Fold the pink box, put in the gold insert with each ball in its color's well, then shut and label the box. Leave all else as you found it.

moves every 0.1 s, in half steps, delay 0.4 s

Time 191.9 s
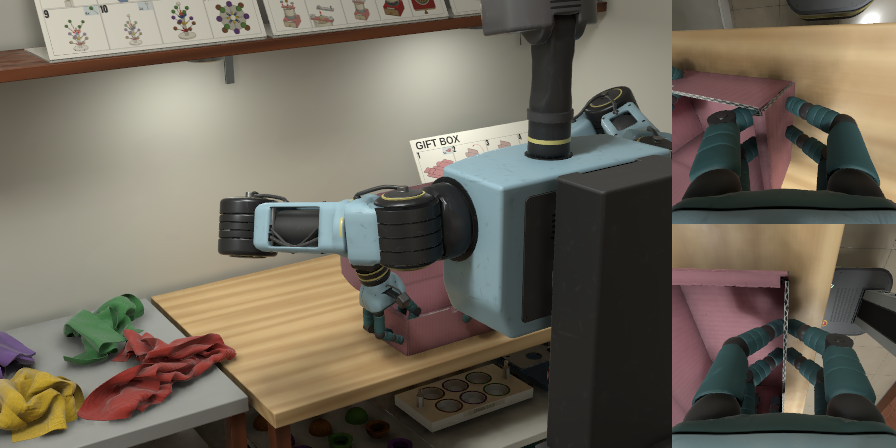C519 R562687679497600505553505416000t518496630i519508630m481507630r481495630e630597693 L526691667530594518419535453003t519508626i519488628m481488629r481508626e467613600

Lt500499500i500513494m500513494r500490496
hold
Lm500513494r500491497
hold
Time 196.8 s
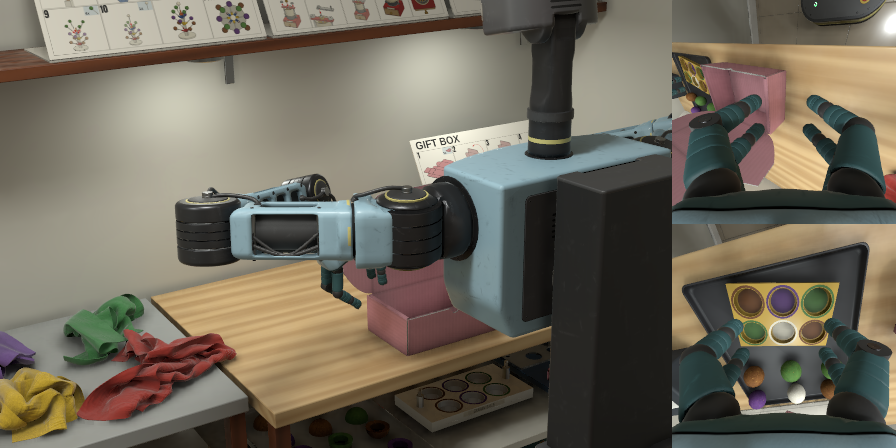C519 R612678726500600500405500468083t518450631i519550631m481549631r481451631e668601678 L510661653543587526425550456046t518531631i519469631m481469631r481530631e456604570

R501530496
hold
hold
Rt500506500i500493500m500494500r500506500
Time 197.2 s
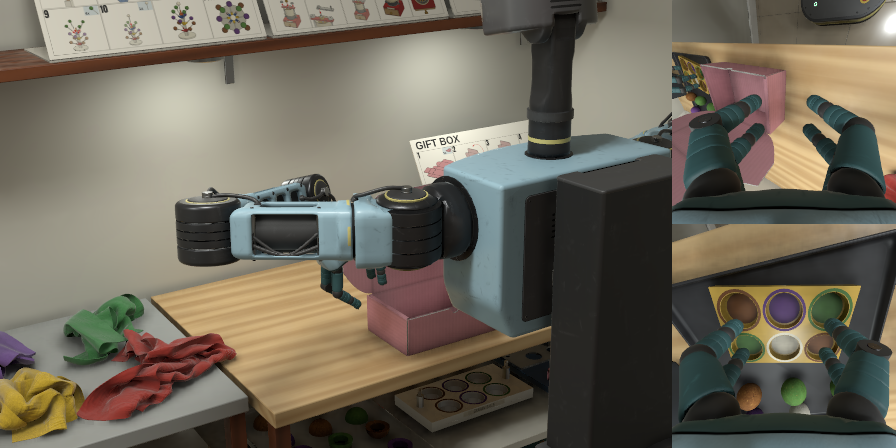C519 R612690726501600500405501468083t518450631i519550631m481549631r481451631e665603681 L510662654543587526425550456046t518531631i519469631m481469631r481530631e456604570

Rt500512500i500487500m500487500r500513500
Rt500512500i500487500
Rt500512500i500488500m500488500r500512500
Rt500508500
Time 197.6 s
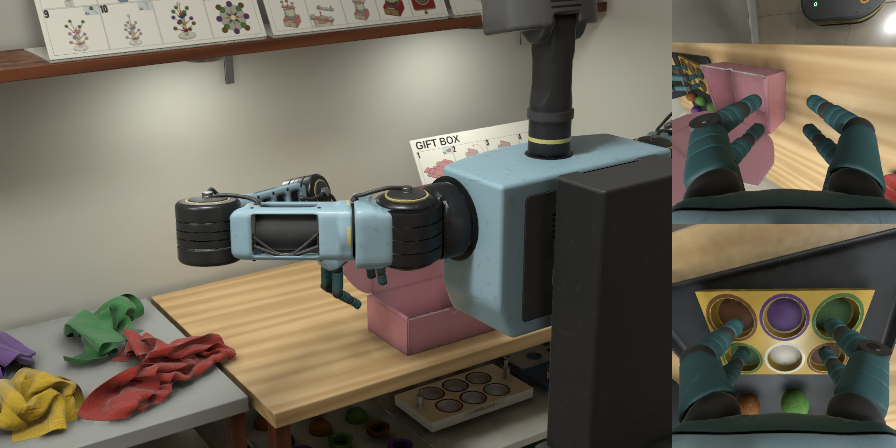C519 R612694726501600500405501468083t518450631i519550631m481549631r481451631e664604681 L510661654543587526425550456046t518531631i519469631m481469631r481530631e456604570

Rt500504500i500492500m500492500r500507500
Rt500508499i500484498m500484498r500515498
Rt500513498i500478496m500478496r500521496
hold
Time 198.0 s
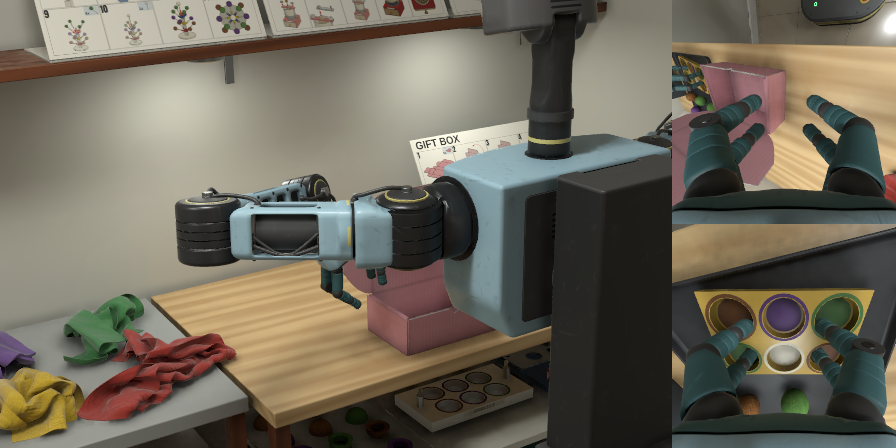C519 R612694726501600500405501468061t518462631i519539631m481539631r481461631e664604681 L510661654543587526425550456046t518531631i519469631m481469631r481530631e456604570

hold
Rr500520497
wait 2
R500462498
R500424498
R500392498
R502382498
R502380498
R493388493
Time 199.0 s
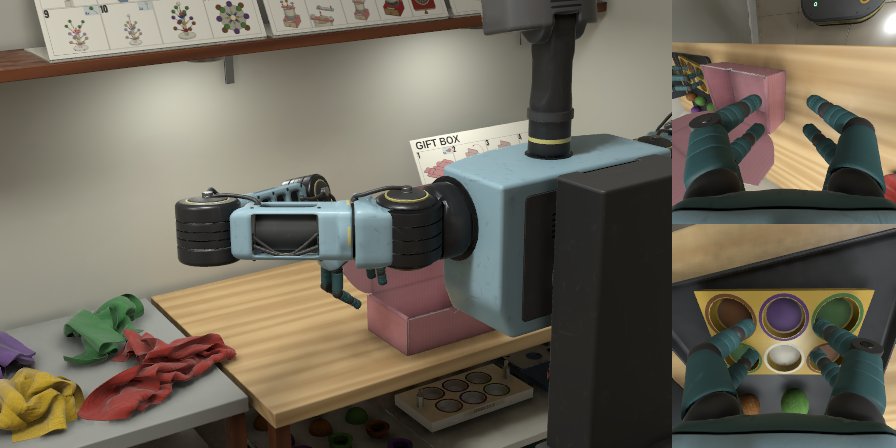C519 R612694726501600500405501468057t519463631i519537631m481537631r481463631e664604681 L510662654543587526425550456046t518531631i519469631m481469631r481530631e456604570

R463422471498494500500
R427464446498486500500
R398496426498480500500e456480531
R384508418500478500500e441480539
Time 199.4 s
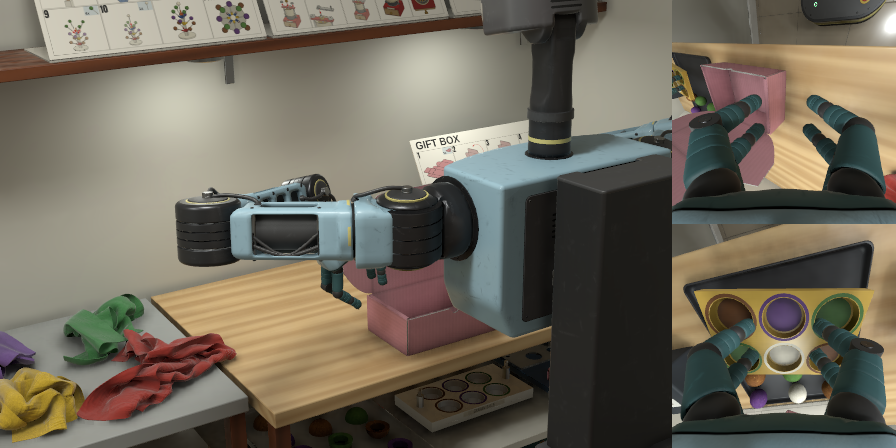C519 R612676726500600501405501468057t519463631i519537631m481537631r481463631e669601678 L510661653543587526425550456046t518531631i519469631m481469631r481530631e456604570

R381510419500482500500
R383508423500486500500
R382508427498490500500
R383504433498492502500
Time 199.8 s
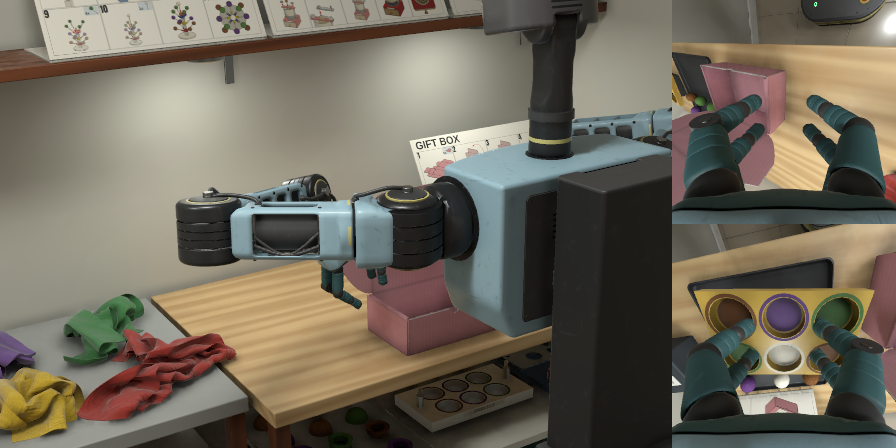C519 R603667720500600500407500463057t519463631i519537631m481537631r481463631e667599679 L510661654543587526425550456046t518531631i519469631m481469631r481530631e456604570

R381504435
R381502435500496502500
R381502435500496502500e384488524
R381502435500496502500
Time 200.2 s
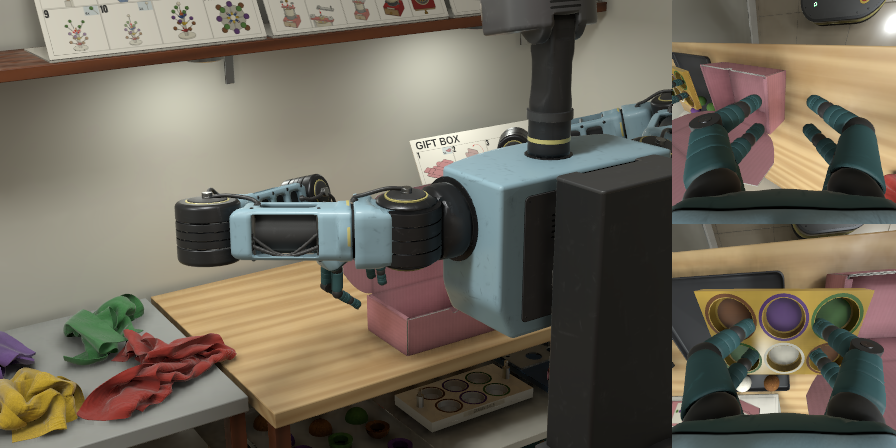C519 R584669708501600501411501455057t519463631i519537631m481537631r481463631e655596686 L510662654543587526425550456046t518531631i519469631m481469631r481530631e456604570

R381502437500496502500
R388502440
R420500455498498502500
R455500472
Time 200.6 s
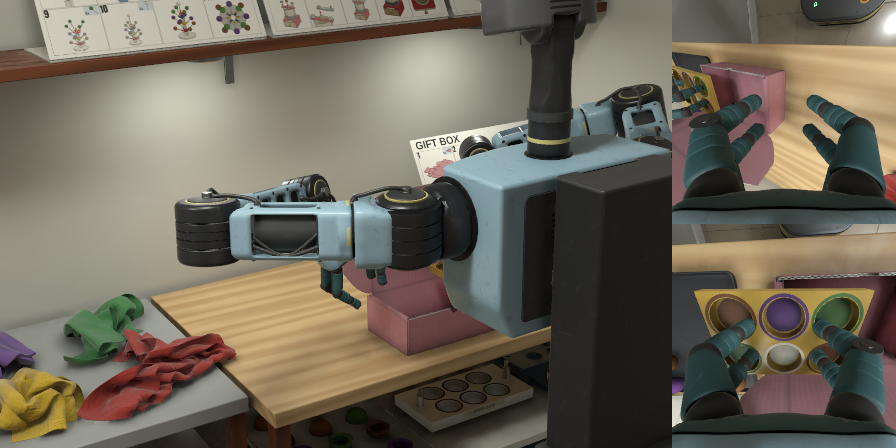C519 R565669698501600501412501452057t519463631i519537631m481537631r481463631e638594691 L510662654543587526425550456046t518531631i519469631m481469631r481530631e456604570

hold
hold
hold
R502498500
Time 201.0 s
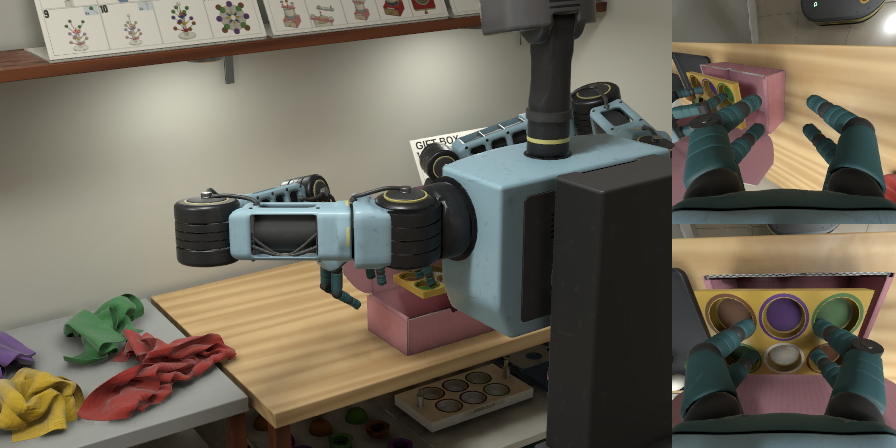C519 R547670688502600500413502451057t519463631i519537631m481537631r481463631e620594692 L510662653543587526425550456046t518531631i519469631m481469631r481530631e456604570

hold
R502498500
R502498502
R504498501
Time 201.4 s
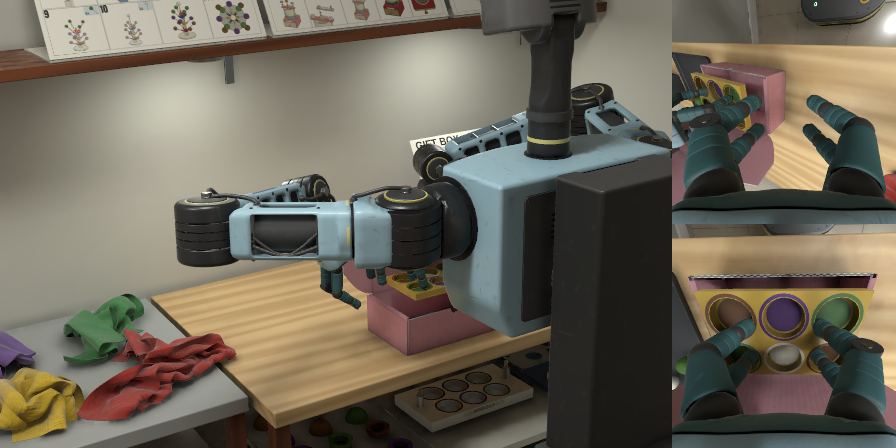C519 R545670687501600500413501451057t519463631i519537631m481537631r481463631e618594692 L510661653543587526425550456046t518531631i519469631m481469631r481530631e456604570

hold
hold
hold
R500518502
R497536507500498500500
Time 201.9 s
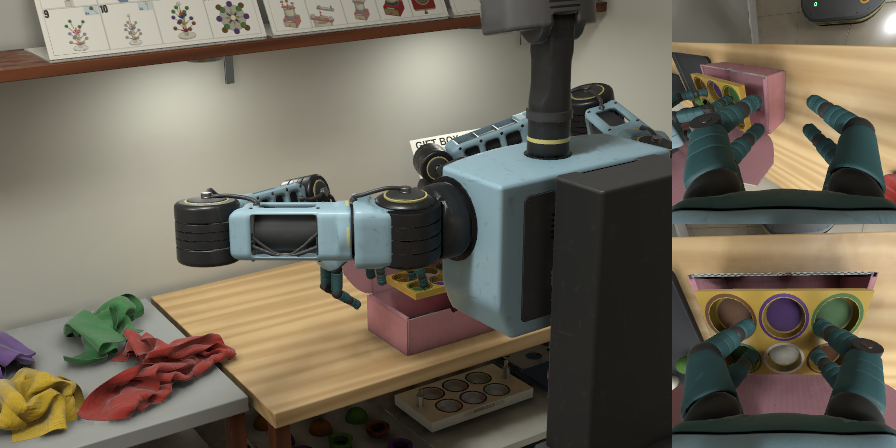C519 R545670687501600500413500451057t519463631i519537631m481537631r481463631e619594692 L510662653543587526425550456046t518531631i519469631m481469631r481530631e456604570

R497558507
R499566506
R500572502
R502574500
R502572498
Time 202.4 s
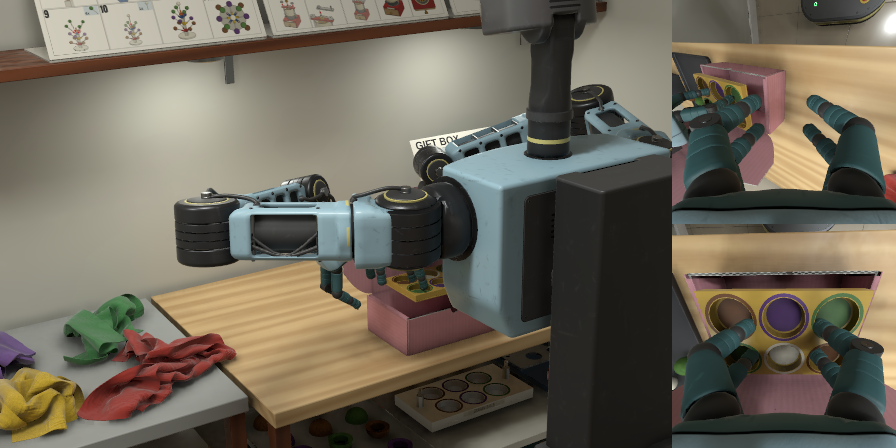C519 R545672688501600500413500450057t519463631i519537631m481537631r481463631e618595692 L510661653543587526425550456046t518531631i519469631m481469631r481530631e456604570

R504566497i501480497m501480497r501520497
R504554499i501480497m501480497r501520497
R502540498t499509499i501485498m501485498r501515498
R502522500t500503500i500495500m500495500r500505500
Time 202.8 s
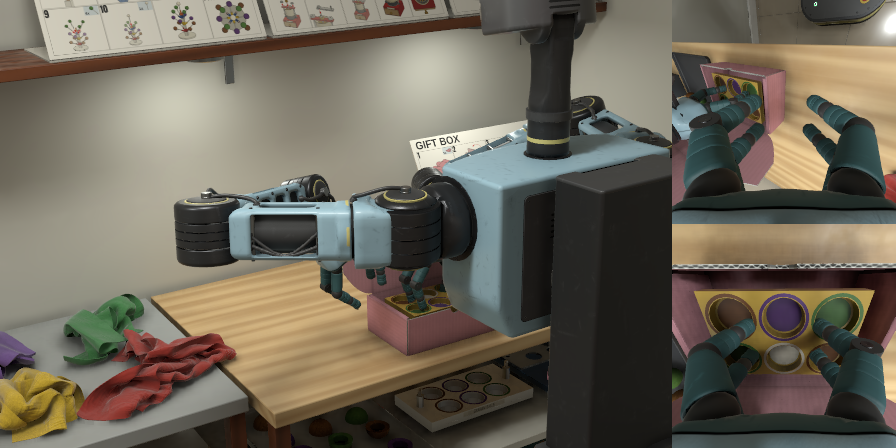C519 R544683689501600499414501450057t519463631i519537631m481537631r481463631e616601692 L510662653543587526425550456046t518531631i519469631m481469631r481530631e456604570

R502510498t500499500i500501500m500501500r500499500
Rt500497500i500503500m500503500r500497500
Rt500495500i500505500m500505500r500495500
Rt500491500i500509500m500508500r500491500
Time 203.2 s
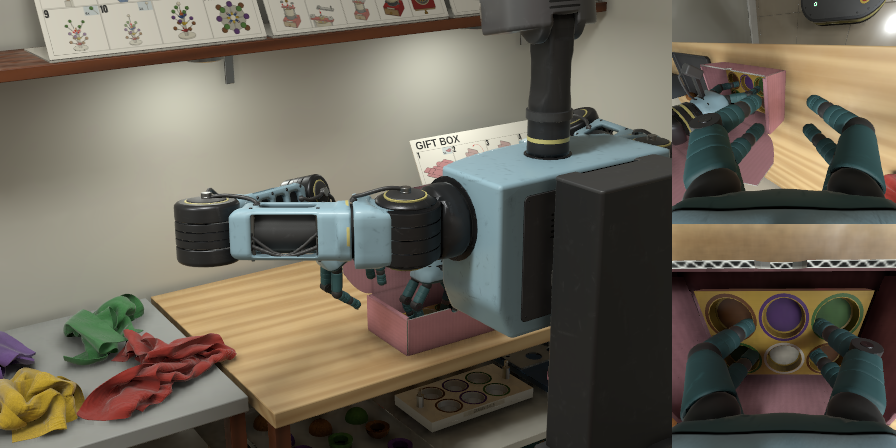C519 R544693689501600500414501450057t519463631i519537631m481537631r481463631e614606692 L510662653543587526425550456046t518531631i519469631m481469631r481530631e456604570

Rm500508500
Rt500496500i500504500m500504500r500496500
Rt499500500m500501500
Rr500501500
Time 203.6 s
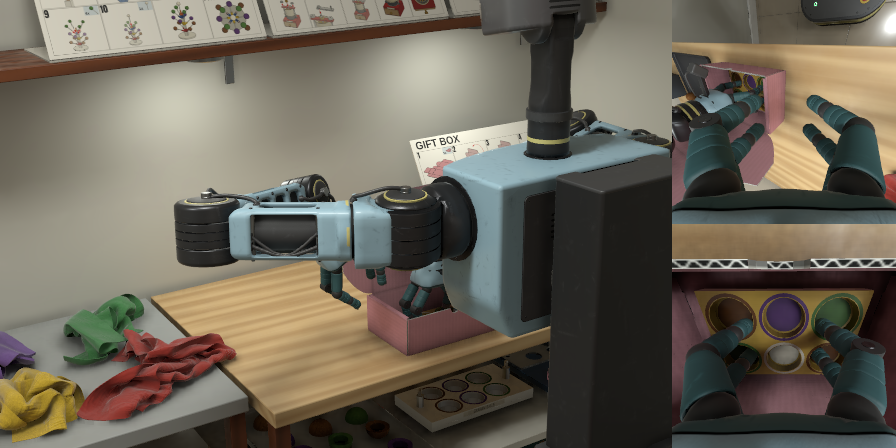C519 R544695688501600500414500450062t519461631i519539631m481540631r481460631e614607692 L510662653543587526425550456046t518531631i519469631m481469631r481530631e456604570

Rt500501500
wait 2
R503468495
R505434493e512462502 Le501500504
R506406489
R508398489
R508396487
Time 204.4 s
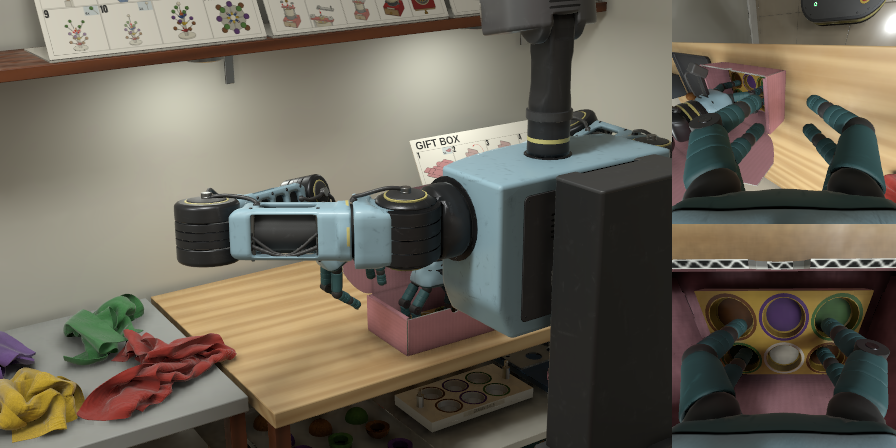C519 R544695688501600500414500450076t519454631i519547631m481547631r481454631e614607692 L510662653543587526425550456046t518531631i519469631m481469631r481530631e456604570

R515402492t500506500i500494500m500494500r500506500
R550426513502500500500t500512500i500488500m500488500r500512500
R594456534504500501500t500512500i500488500m500488500r500512500
R629480553507500503500t500510500i500488500m500488500r500511500
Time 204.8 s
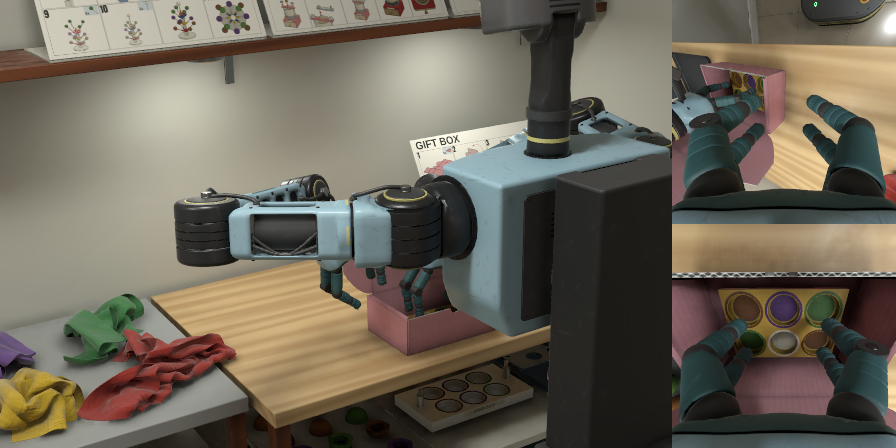C519 R545683687500600500413500450076t519454631i519547631m481547631r481454631e617600692 L510662653543587526425550456046t518531631i519469631m481469631r481530631e456604570

R647490561507500503500t500504499i500495499m500495499r500506499
R649494562507500503500t500503500i500496500m500496500r500504500e647504468
R645496565506500501500t500504499i500494499m500494499r500506499
R629500580507500503500t500509499i500486498m500486498r500513498
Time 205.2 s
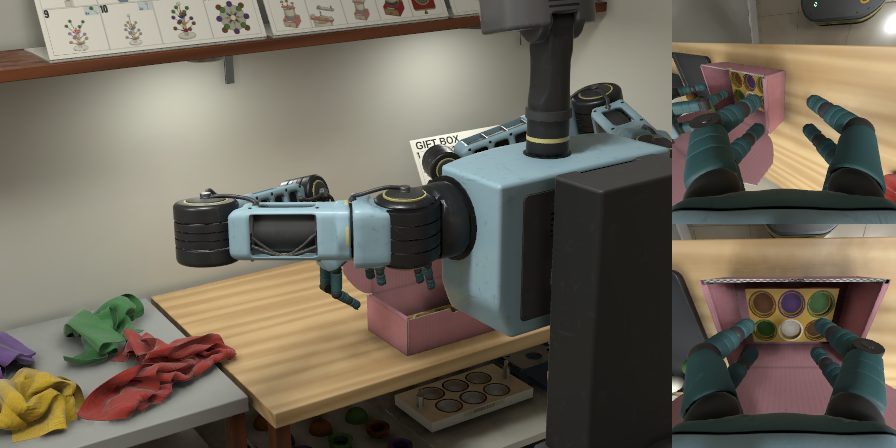C519 R551670688500600501414500450057t519464631i519538631m481538631r481463631e626594692 L510662653543587526426550456046t518531631i519469631m481469631r481530631e456604570

R606504597509500503500t500500501i500499500m500499500r500500501
R564512618509502503500t500497501r500496501
R524518632508502501500i500506501m500506501
R488522637508502501500
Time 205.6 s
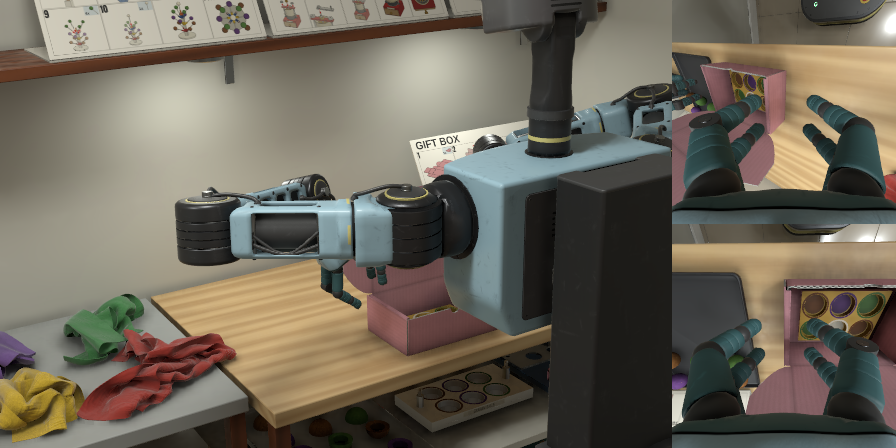C519 R574668699497600505414500450044t519470631i519530631m481531631r481470631e650594688 L510661654543587526425550456046t518531631i519469631m481469631r481530631e456603570

R468524638508500501500e419502537
R458522636509500503500e408508536
R456522636509500503500e396514534
R456522636509500505500
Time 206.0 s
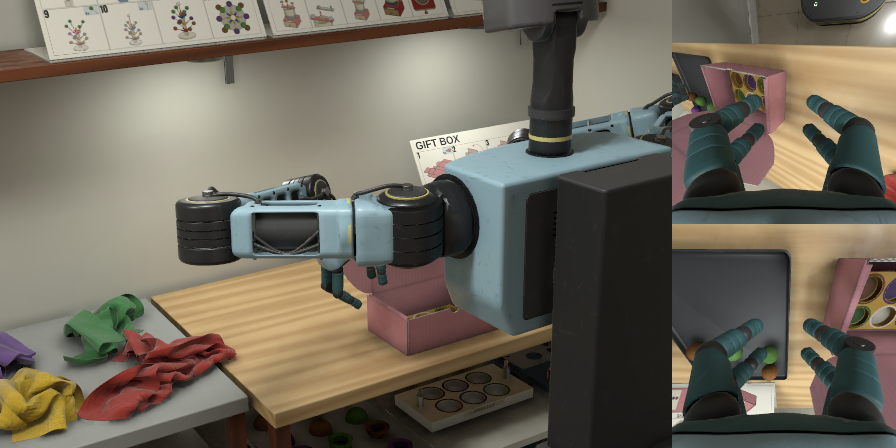C519 R587670716494599508413499450041t519471631i519528631m481528631r481471631e659597684 L510661653543587526425550456046t518531631i519469631m481469631r481530631e456603570

R459522628511500504500
R469516592
R483508551
hold
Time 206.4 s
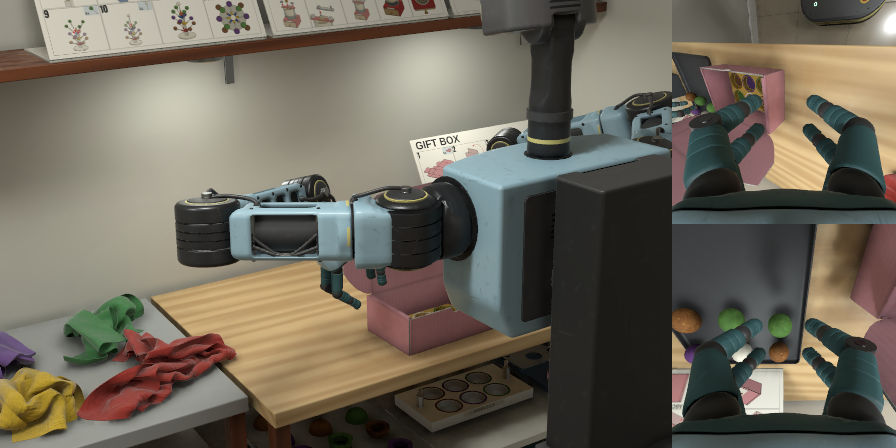C519 R581674739494599511413500450043t519470631i519530631m481530631r481470631e645598690 L510662654543587526425550456046t518531631i519469631m481469631r481530631e456604570

hold
hold
hold
R492526501
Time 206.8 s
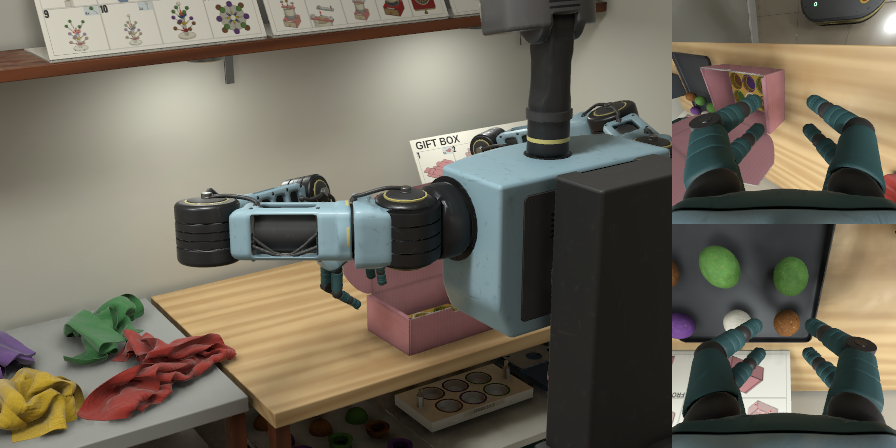C519 R575677756492599514413500450043t519470631i519530631m481530631r481470631e631603693 L510662654543587526425550456046t518531631i519469631m481469631r481530631e456604570

R484550504
R485562506
R489560508
R493552505
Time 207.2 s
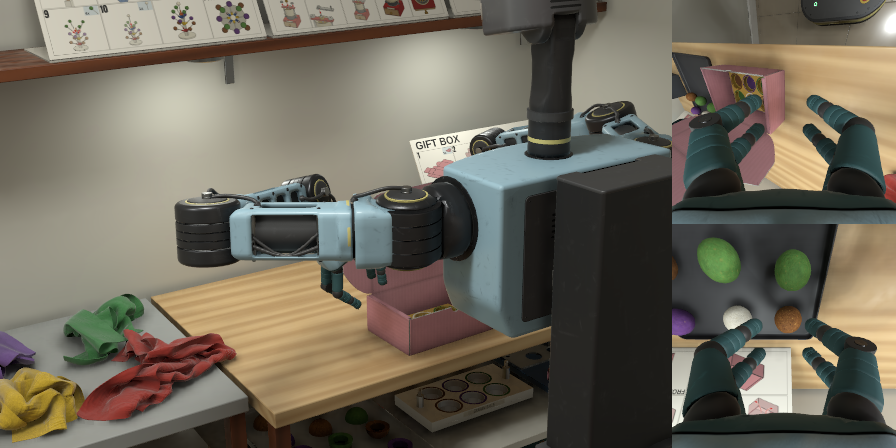C519 R575677756492598515413500450043t519470631i519530631m481530631r481470631e630603693 L510661653543587526425550456046t518531631i519469631m481469631r481530631e456604570

R495546505
R498532502
hold
hold
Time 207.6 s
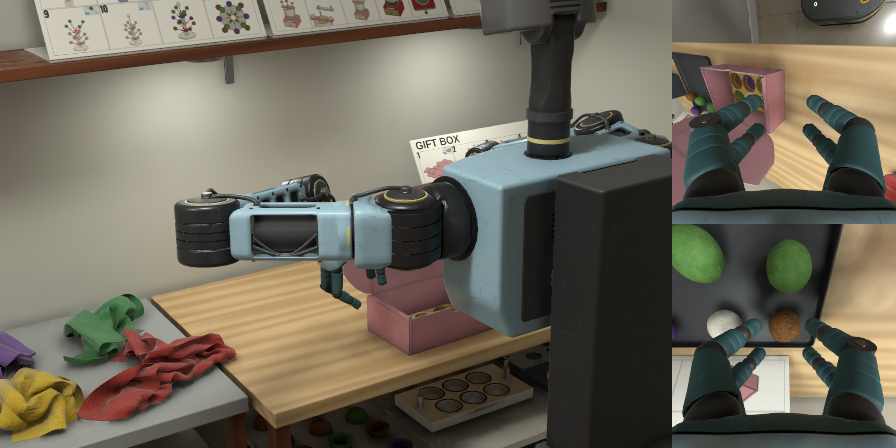C519 R573684757492599515413500450043t519470631i519530631m481530631r481470631e625608693 L510662654543587526425550456046t518531631i519469631m481469631r481530631e456604570

Rt500506500i500494500m500494500r500506500
Rt500512500i500488500m500488500r500512500
Rt500512500i500488500m500488500r500512500
Rt500502500i500498500m500498500r500503500
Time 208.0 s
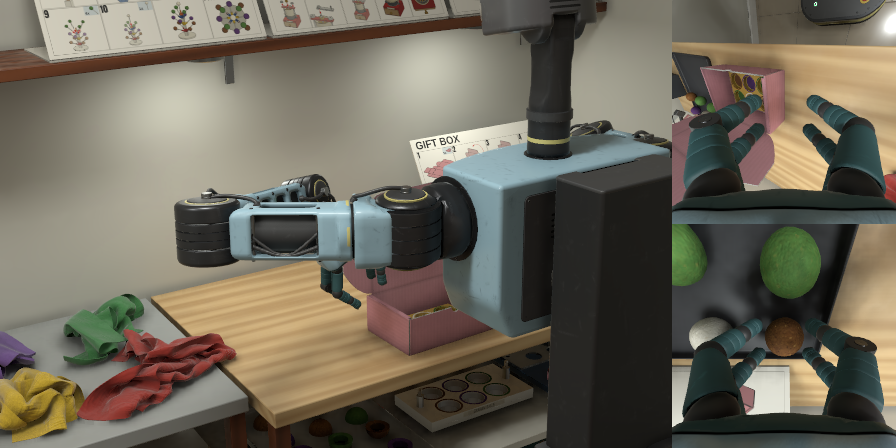C519 R572692759492599515413500450043t519470631i519530631m481530631r481470631e621612692 L510662654543587526425550456046t518531631i519469631m481469631r481530631e456604570

Rt500504498i500494498m500494498r500506498
Rt500505498i500492497m500492497r500507497
Rt500506498i500491497m500491497r500509497
Rm500492498
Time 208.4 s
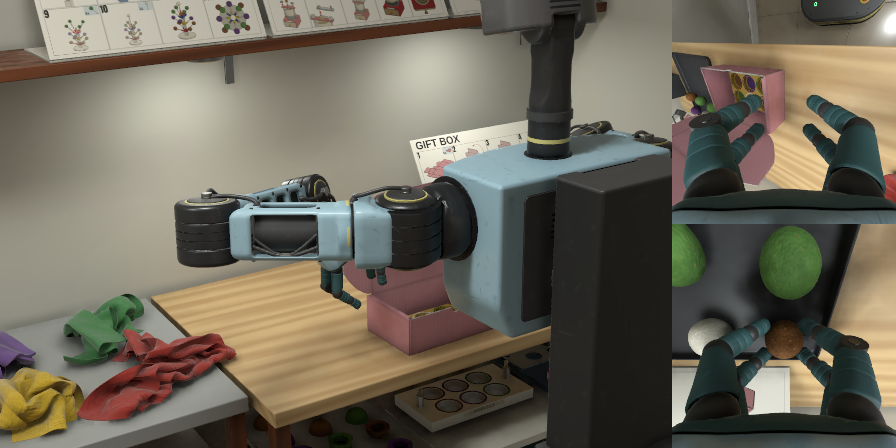C519 R572692759492598515413501450025t519480631i519521631m481521631r481479631e621612692 L510661653543587526425550456046t518531631i519469631m481469631r481530631e456604570

Ri500492498r500507498
hold
hold
hold
hold
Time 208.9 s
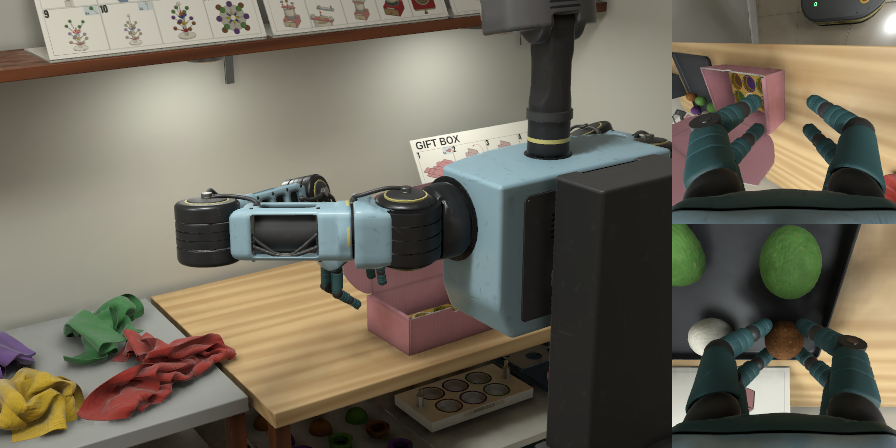C519 R572692759492598515413501450023t519481630i519520631m481520631r481481631e621612692 L510662654543587526425550456046t518531631i519469631m481469631r481530631e456604570

R501498496
R501496494
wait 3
R501460496
R503420495
R505386491500500502500
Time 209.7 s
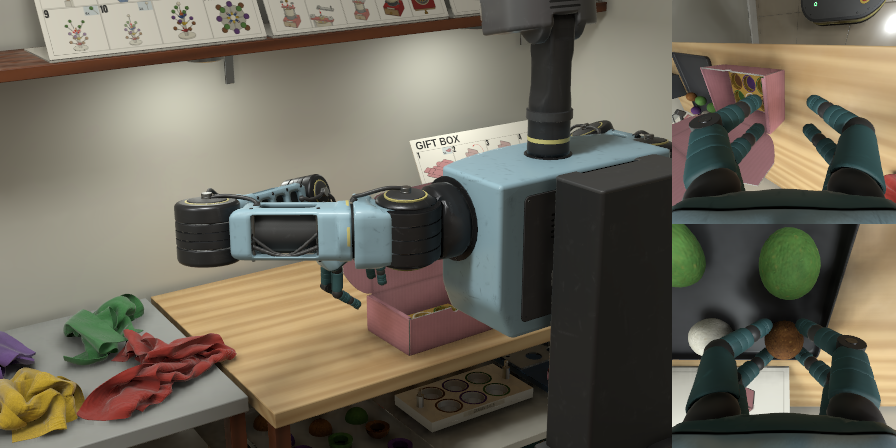C519 R572692758492598515413501450023t519481630i519520631m481520631r481481631e622612692 L510662654543587526425550456046t518531631i519469631m481469631r481530631e456604570

R507376483t500505499i500491498m500491498r500508498
R514386459496500503500t500506498i500490497m500490497r500509497
R523404436494500503500t500507498i500489496m500489496r500511497
R535436408490500503500e592456482
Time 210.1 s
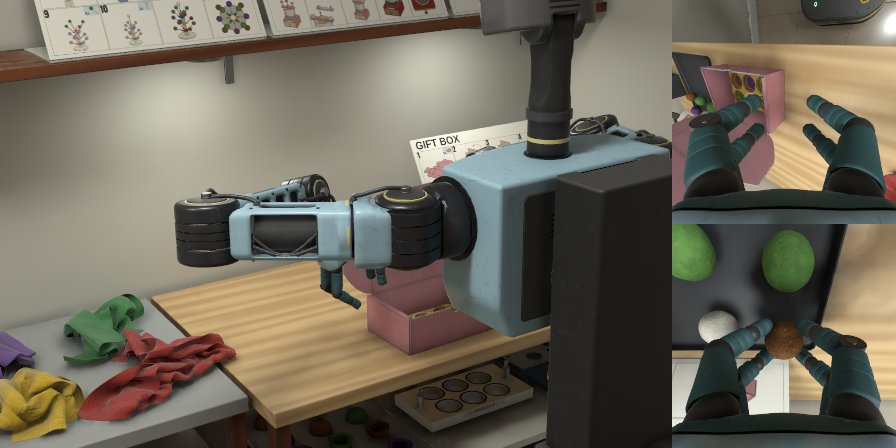C519 R572685758492598516413501450023t519481630i519520631m481520631r481481631e624609693 L510662654543587526425550456046t518531631i519469631m481469631r481530631e456604570

R543466386491500505500
R548492373489498506500i500490497m500490497
R547506368487498506500
R545510368487498506500
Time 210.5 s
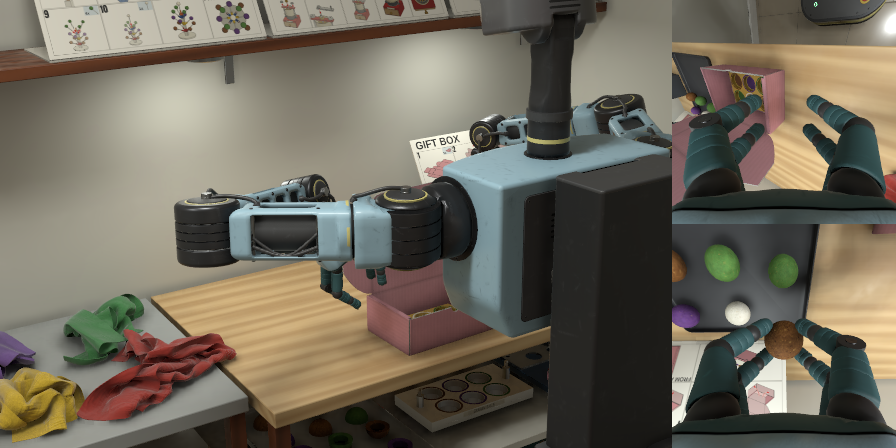C519 R575667752490598515413499450022t519481630i519519631m481519631r481481631e634599692 L510662654543587526425550456046t518531631i519469631m481469631r481530631e456604570

R536512367487498506500
R512512369487498506500
R485512375487498506500
R448510395487498506500e485496508
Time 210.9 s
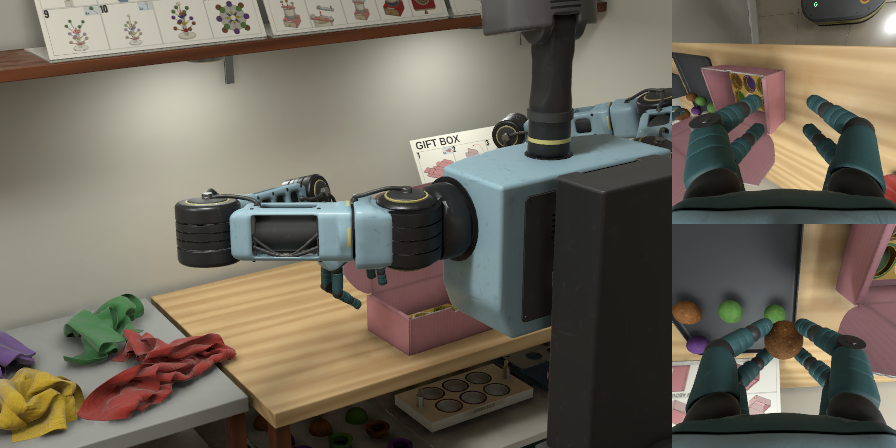C519 R582665733487599510414494450022t519481630i519519631m481519631r481481631e651596688 L510661653543587526425550456046t518531631i519469631m481469631r481530631e456604570

R418510415489500506500e453486525
R397508433489500506500e427484537 Le499492504
R388506444491500505500
R385504449493498505500
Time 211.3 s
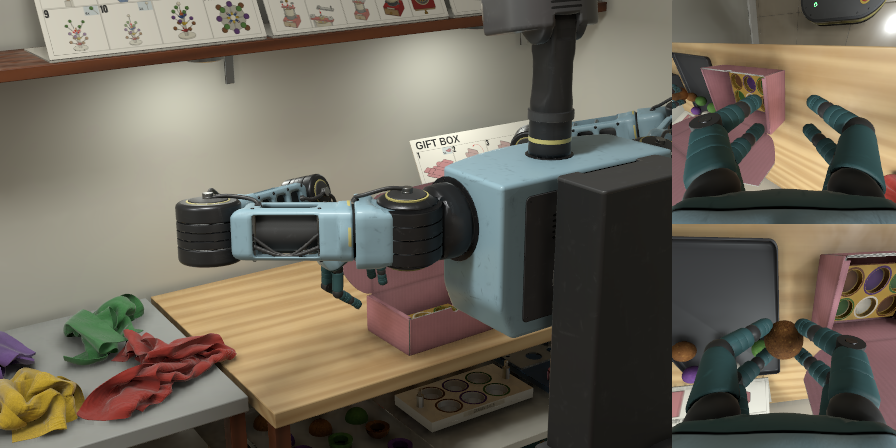C519 R583667712483598504414488450022t519481630i519519631m481519631r481481631e663598682 L510661653543587526425550456046t518531631i519469631m481469631r481530631e456604570

R383504451493498505500
R383504451493498505500
R381504451493500507500
R381504451493500507500
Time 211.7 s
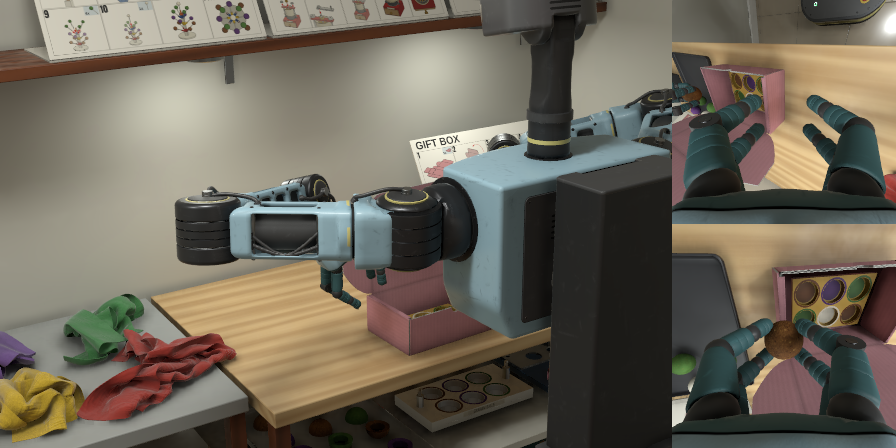C519 R567669702481598499415483450022t519481630i519519631m481519631r481481631e653596687 L510662654543587526425550456046t518531631i519469631m481469631r481530631e456603570

R388504452
R420502466497500505500
R456502478
hold
